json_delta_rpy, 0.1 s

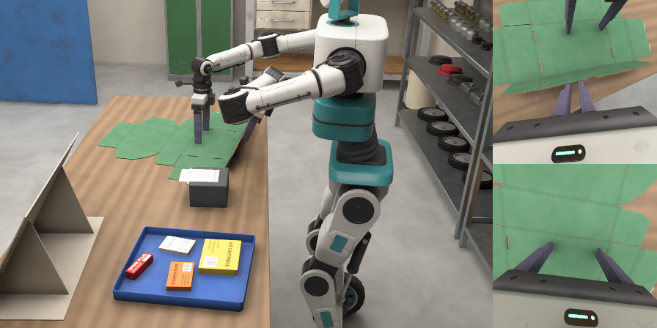R 546 -111 15, 2 0 -100, 0 -100 0, 110. L 362 -20 67, 36 -25 -90, -9 -97 23, 18. Base. Camera 58 1769 868, 15 -88 -45, -98 -18 2

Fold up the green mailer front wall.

{"left": {"position": {"x": 13.4, "y": -0.3, "z": 0.6}, "rotation": {"roll": 0.1, "pitch": 0.7, "yaw": 0.0}}}
